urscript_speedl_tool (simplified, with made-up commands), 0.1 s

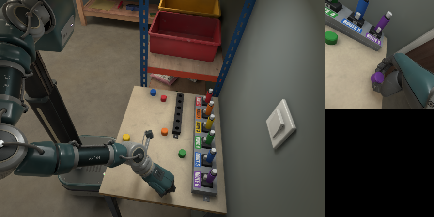R 47 746 277, 0 100 0, 94 0 -33, 24, tips 16 26 124, 24 65 125, 6 65 125, -10 40 63, -21 39 57. Base. Camera 786, 5 75 66, 100 -7 0

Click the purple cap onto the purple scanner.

speedl(in_tool([0.072, 0.130, -0.182, 0.00, 0.00, 0.00]), a=5)
rq_move(231)
set_thumb([0.000, 0.000, 0.000])
set_index([0.000, 0.000, 0.000])
set_middle([0.000, -0.009, -0.010])
set_ring([0.000, -0.001, -0.009])
set_little([0.005, -0.008, -0.012])
set_base([0.000, 0.000, 0.00])
